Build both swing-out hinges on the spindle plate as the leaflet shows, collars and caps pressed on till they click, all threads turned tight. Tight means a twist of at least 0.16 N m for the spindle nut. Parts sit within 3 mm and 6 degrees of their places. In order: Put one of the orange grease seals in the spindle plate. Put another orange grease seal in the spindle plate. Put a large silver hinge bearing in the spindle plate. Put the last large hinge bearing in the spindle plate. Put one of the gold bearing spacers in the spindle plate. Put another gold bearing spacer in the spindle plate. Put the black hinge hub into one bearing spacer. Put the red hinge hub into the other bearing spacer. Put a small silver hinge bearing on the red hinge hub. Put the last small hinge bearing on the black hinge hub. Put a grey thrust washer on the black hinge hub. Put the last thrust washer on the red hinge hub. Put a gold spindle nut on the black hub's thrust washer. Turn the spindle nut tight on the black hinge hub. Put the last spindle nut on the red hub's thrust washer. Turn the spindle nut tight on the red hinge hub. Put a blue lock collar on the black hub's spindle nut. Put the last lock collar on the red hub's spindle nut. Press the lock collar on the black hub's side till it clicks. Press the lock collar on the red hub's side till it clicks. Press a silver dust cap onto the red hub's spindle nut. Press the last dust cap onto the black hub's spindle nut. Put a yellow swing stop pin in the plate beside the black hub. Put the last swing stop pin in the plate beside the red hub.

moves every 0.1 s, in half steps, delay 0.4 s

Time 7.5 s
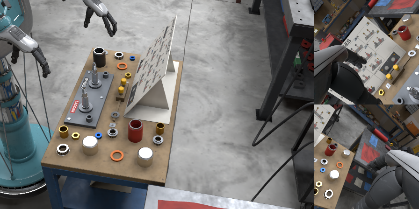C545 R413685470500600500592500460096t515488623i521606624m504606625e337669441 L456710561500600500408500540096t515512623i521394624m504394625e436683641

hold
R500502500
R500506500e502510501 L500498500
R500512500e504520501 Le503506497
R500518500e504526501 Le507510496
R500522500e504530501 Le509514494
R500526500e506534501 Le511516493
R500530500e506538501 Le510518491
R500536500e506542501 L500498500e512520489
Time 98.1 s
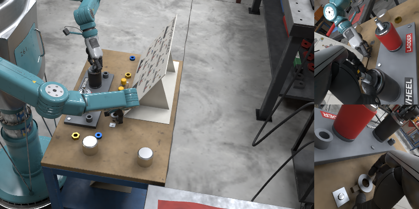C545 R476780510500600501463499593026t516518607i516575608m506544574e428710460 L451754553500600499445501584018t517477607i517432608m506456567e437718647

Rt499498500i500499500 L500490500t499503500i499494500m500500502
Rt499500499i500498499m500500499 L500472500500498500500m500499504e510480498
Rt500502499i501497499m500500497 L500450500i499496500m500500507
Rt500502499 L500434500
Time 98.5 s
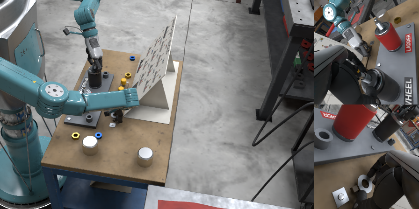C545 R476780510500600501463499593020t517522607i517569608m506544574e428710460 L451754553500600499446501584022t517480606i517430607m506456566e437718647

Rt501503499i501496499m500500497 L500434500
Rt500503499i500495499m500500497 L500446500
Rm500500497 L500466500m500500501
Rm500500497
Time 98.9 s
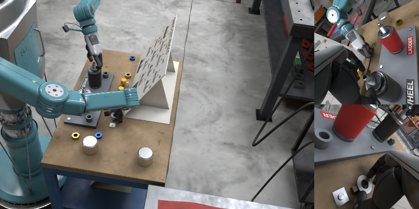C545 R476780510500600501463499593019t516522606i517568608m506544572e428710460 L451747554500600499445501584027t516482606i516424607m506456572e439713646

hold
Ri501495498m500500497
hold
hold
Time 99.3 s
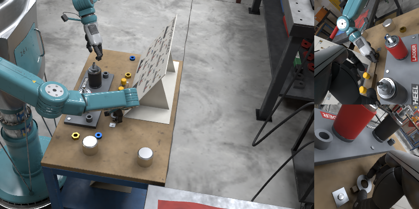C545 R476780510500600501463499593018t517523607i517568608m506544569e428710460 L451737554500600499445501584027t516482606i516424607m506456574e441709645

Rm500501498 Lt501502504i499497506
Lt504509512i498488514
Lt500519517i499478516
Lt498524513i500476509
Lt498520505
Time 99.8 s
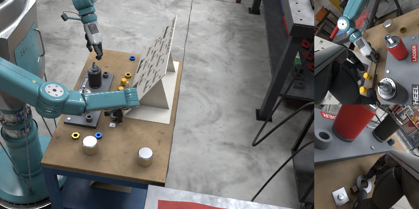C545 R476780510500600501463499593018t517523607i517568608m506544565e428710460 L451737554500600499445501584028t516483607i516423609m506456574e441709645

Lt499511499i501494499
Lt499505499
hold
hold
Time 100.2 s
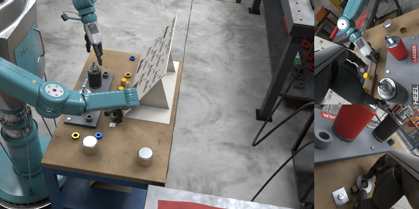C545 R476780510500600501463499593019t517523607i517568608m506545564e428710460 L451737554500600499445501584067t516508624i515396624m506456574e441709645

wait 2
L500498500t500497501i500502501
R500494500 L506486502500508500500t500489502i500513502
R500484500 L514480506500518500500t500484502i500518502
R500466500 L530496514500528498500
R500452502500502500500 L540518521502534498500t500491500i500510500
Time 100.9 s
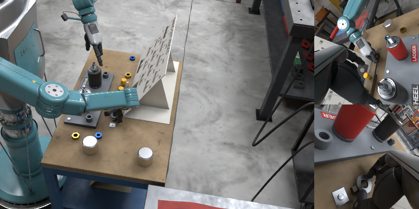C545 R476780510500600501463499593019t517523607i517568608m506545564e428710460 L451737554500600499445501584071t515512623i515395624m506456574e441709645

R498438502500514500500 L544530521502538500500t500492499i500511500
R494428500500526500500e485456450 L542532519500538502500t500491500i500511500
R486428500500534500500e479452442 L540532519500538500500t500490500i500505500
R478432504500538500500e473454442 L538532521500538498500t500490500i500505500
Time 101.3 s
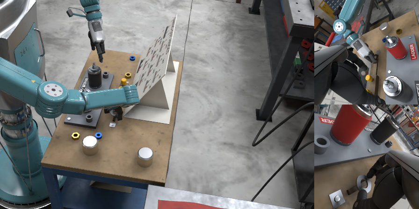C545 R476773510500600501464499593019t517523607i517568608m506545564e428707457 L456736556501600500462501592046t515496625i515413626m506456574e440707648

R470438506502538500500e469456444 L540532521500538498500t500499499i500504499m500500499
R462442507502538500500 L540530519500538500500i500502500m499500500
R452448507500538502500 L540532519502540500500t500498500m500500501
R446454509500538502500 L540532519502540500500t500497500i500502500m501500500
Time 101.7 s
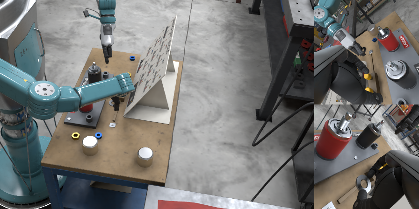C545 R473759511500600500486500599018t517523607i517568608m506545564e424698446 L465743560500600500488500599030t515485625i515423626m506456574e438709650

R448464509502538500500 L540532519500538498500t500492500i500507499m500500497
R454474509502538500500 L540530519500538498500t500499500i500501500m500500499
R460478507500538502500 L540530519502538498500t500499500i500498500m500500501
R462480507500536502500e478462484 L540532519502538500500m500500502
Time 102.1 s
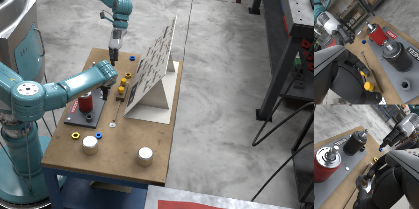C545 R464748512501600500514500599018t517523607i517568608m506545564e417688435 L473750564499600500517500599028t515483624i515425626m506457574e440711645

R464480507502536502500e480464488 L544542521500538500500
R464482505502538502500 L544550521500536498500
R460488507500538502500 L532550515502530498500
R458498507500536502500 L516548508502522498500
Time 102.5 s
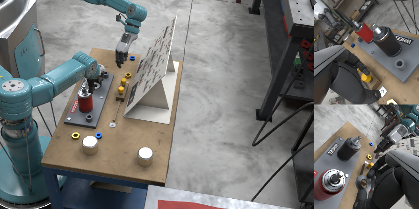C545 R455743514501600500540500592018t517523607i517568608m506545564e411680430 L482756568500600500543500590025t515481624i515426625m506457574e444713637

R472512506502530500500 L506530504
R486522504502522500500 L502512502
R496518502500512500500
hold
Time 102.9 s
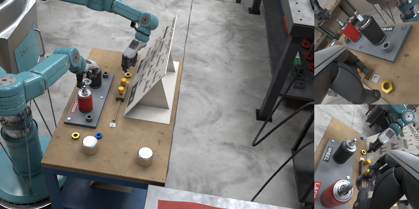C545 R447740515500600500562500578018t517523607i517568608m506545564e408676429 L488767571500600500562500579025t515481624i515426625m506457574e448715626

L500500500500500500500
hold
R500500500
R502506500 L498504502500498500500t500499500i500501500
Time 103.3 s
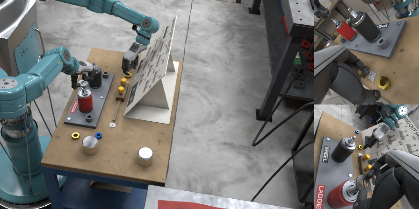C545 R445743516501600501570499571018t517523607i517568608m506545564e409679429 L488768572500600500563500578025t515481624i515426625m506457574e448715626

R502514498 L494514506500492500500t500495499i500505499m500500499
R504522498 L490528508500488500500t500498500i500502500m499500500
R502526498500502500500e504510502 L490538508500486500500t500498500i500501500m500500499e488514520
R502530500 L492536506500490500500t500495500i500504500m500500498
R500534500 L496528504500494500500t500499500i500501500m500500501
R500534500 L498518502t500496499i500505499m500500499
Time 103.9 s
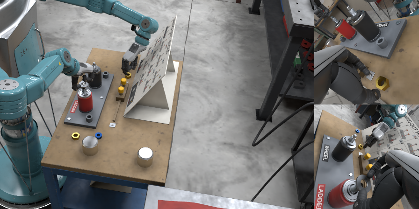C545 R446746515501600501570499571018t517523607i517568608m506545564e409681429 L487771573500600500559500581020t515478624i516429625m506457574e446717628

R500524500 Lt500503500i500498500m500500502
R500514500
hold
hold
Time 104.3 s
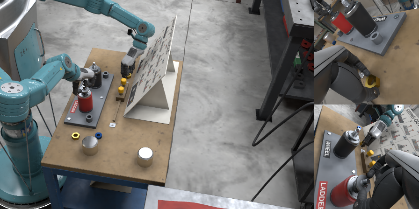C545 R446753515501600501571499571018t517523607i517568608m506545564e410685430 L486777573500600500554500584017t516476624i516430625m506457573e445719630

hold
Rt499501499i500497499 Lt500496500i500503500
Rt500499500i500499500
Ri500501500
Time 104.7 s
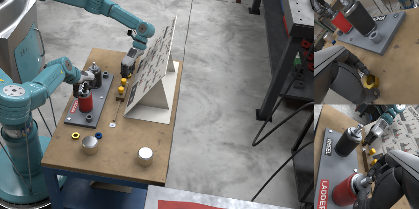C545 R446754515501600501571499571018t517523607i517568608m506545564e411686430 L486777573500600500554500584020t515478624i516428625m506457574e445719630

Rt500498500i500502500 Lt499497500i499503500
Rt500497500i500503500 Lt499497500i499503500
Rt500497500i500504500 Lt500497500i500503500
R500500500t499496500i499507500m500499504 Lt500497500i500504500
Rm500500506 Lt500499500i500502500
Rt500498500m500500506 Lt501493498i501507498m500500498
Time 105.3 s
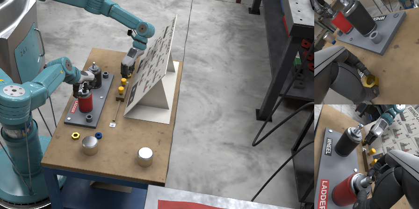C545 R446754515501600501571499571021t516521607i517569608m506545564e411686430 L486777573500600500554500584014t515474624i515432625m506457574e445719630

Rm500500506 Lt501487496i502513496m500500497
R500490500 L500492500500496500500t501486496i502514496m500500497
R500470500m500499503 L500476498500490500500t501486496i502514496m500500497
R500448500 L500460498500482500500m500500497
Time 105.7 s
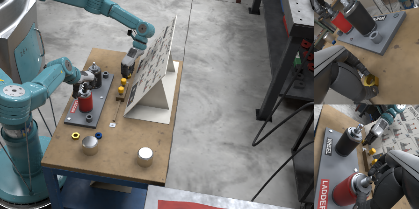C545 R446755515501600501571499571028t516517607i516576608m506544568e411686430 L486777573500600500554500584013t515473624i515433625m506457574e445719630

R500432500 L496452498500472500500m500500497
R500434500e490454500 L492448496500464500500m500500497
R500448500e492460500 L488450494500462500500
R500468500 L484452492500462500500m500500497
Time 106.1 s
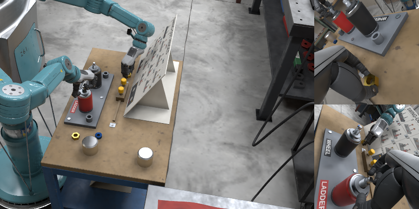C545 R446751515501600501571499571028t516517607i516577608m506544574e410682429 L486774573500600500550500586011t515471624i516434625m506457571e444718633

R500486500 L480454490498462502500
R500496500 L478458488498462500500m500500497
L474460486500462500500e483478534
L468462481500462500500
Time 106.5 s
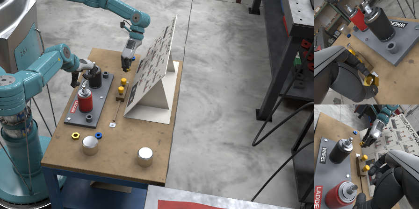C545 R446738515501600501571499571028t516517607i516577608m506543574e408675429 L484764572500600501527499596011t515471624i516434625m506457567e441715642

L464464479498462502500t502486496m500499499
L464472481498464502500
L470476484500464500500
L474482486500462500500
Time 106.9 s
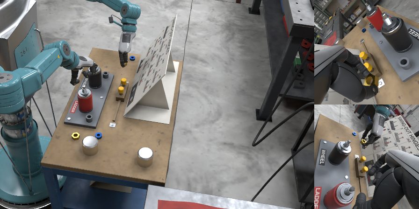C545 R446737515501600501571499571028t516517607i516577608m506543574e408674429 L479755569501600501499499600011t515471624i516434625m506457564e437711649

L476484486498462502500
L478484488498462502500
L478484488500462500500
L480486488500462500500
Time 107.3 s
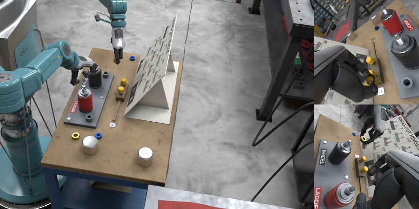C545 R446737515501600501571499571028t516517607i516577608m506543574e408674429 L472749566501600501473499596011t515471624i516434625m506456563e435710652

L478486486500462500500
L478486488500462500500
L478484488500462500500e518500476
L480484488500462500500e522498472
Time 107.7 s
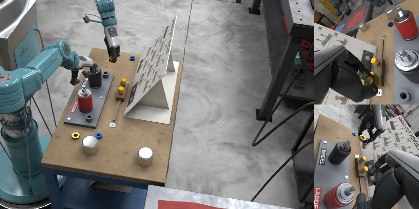C545 R446737515501600501571499571028t516517607i516577608m506543574e408674429 L468746563500600500448500585011t515471624i516434625m506456563e436710652

L478484488500462500500e525500464
L478486488500462500500e525504458
L478486488500462500500e527502452
L480486488500462500500
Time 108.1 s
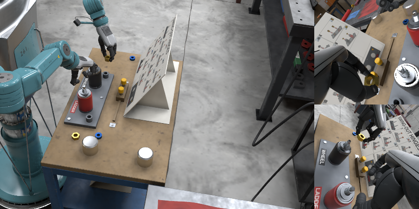C545 R446737515501600501571499571028t516517607i516577608m506543574e408674429 L463743560500600500426500568011t515471624i516434625m506456563e439710648

L480484488500462500500e529494444
L476484486500462502500e531482440
L472484484500462502500e533472437
L472490484502462500500e531468434
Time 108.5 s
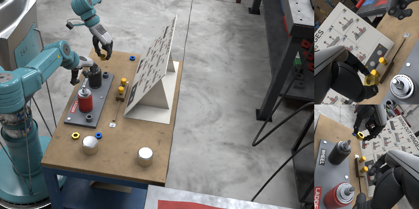C545 R446737515501600500571499571028t516517607i516577608m506543574e408674429 L459740558500600500411501545011t515471624i516434625m506456563e444711638

L476500486502464500500e527456440
L482512490500468500500e519450454
L490522496500472500500e513464468
L496520498500482500500e506482480
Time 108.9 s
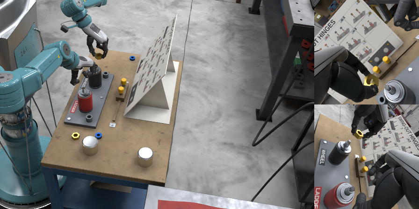C545 R446737515501600500571499571028t516517607i516577608m506543574e408674429 L454736555500600500402500518011t515471624i516434625m506456563e451706626

hold
hold
hold
Rt500500501i500501502
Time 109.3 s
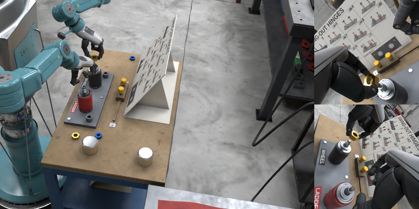C545 R446737515501600500571499571028t516517607i516577608m506543574e408674429 L451739553500600500400500496011t515471624i516434625m506456563e454699618

Rt501496508i498507510
Rt501487515i498517516
Rt498477515i500522513 L500500500500498500500
Rt498476508i501517506
Rt499485502
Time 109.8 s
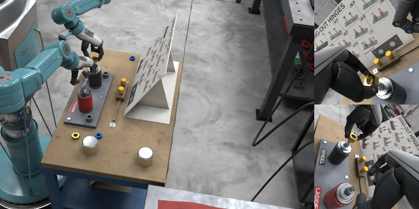C545 R446737515501600501571499571030t516516609i516579612m506543574e408674429 L450740553500600500400500495011t515471624i516434625m506456563e454698618

Ri500505499
Rt500497499i500503499
hold
hold
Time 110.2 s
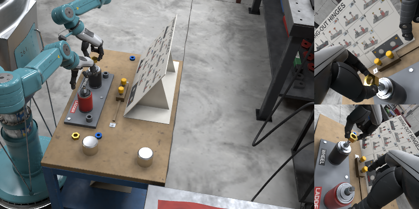C545 R446737515501600501571499571068t515490624i515603624m506543574e408674429 L451740553500600500400500494011t515471624i516434625m506456563e454699618

hold
R500498498t500502501i500498501 L500502500
R498492486t500512502i500488502 L500510500e500498504
R496490470t500517502i500483502 L498522502e500496504
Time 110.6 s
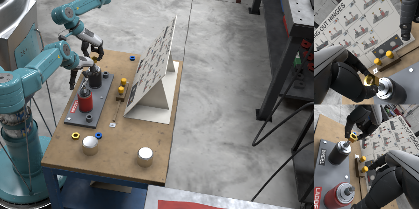C545 R446737515501600501571499571072t515488623i515605624m506543574e408674429 L450740553500600500400500494011t515471624i516434625m506456563e454699618

R493514448i500486501 L498526502e500490504
R491546430t500510500i500490500 L500528500e502486502
R491562420t500509500i500490500 L502522498e502484500
R491566418t500511500i500490500 L500518500e502488500
R491564418498500502500t500510500i500490500 L500510500
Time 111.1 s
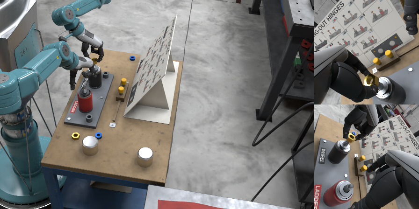C545 R445736511501600501571499571052t515501625i515591626m506543574e402675425 L450743553500600500400500494011t515471624i516434625m506456563e454698618

R489566418t500508500i500495500
R491568422t500499499i500497499
R493568432t500505499i501491499m500500499
R495562456t500502500i500499500m500500501
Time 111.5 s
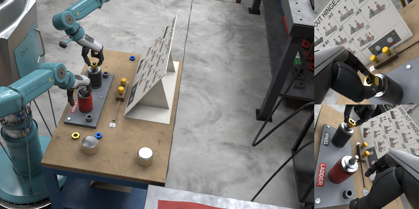C545 R443749494501600501571499571034t515512625i515579626m506543574e388684416 L450748553500600500400500494011t515471624i516434625m506456563e454695618

R496552478t500506499i500495499m500500499
R500530492t499500500i500504500m500500501
Rt500499500i500503500
hold
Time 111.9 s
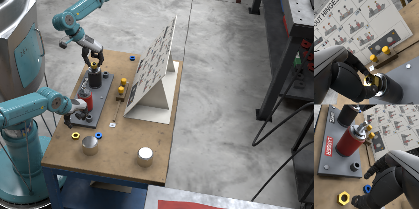C545 R441763479500600500571500571025t515518624i516572625m506543573e379689413 L450748553500600500400500494011t515471624i516434625m506456563e454695618

Rt500499500
hold
L500500500500514500500e498480512
L500502500500538500500e493462534
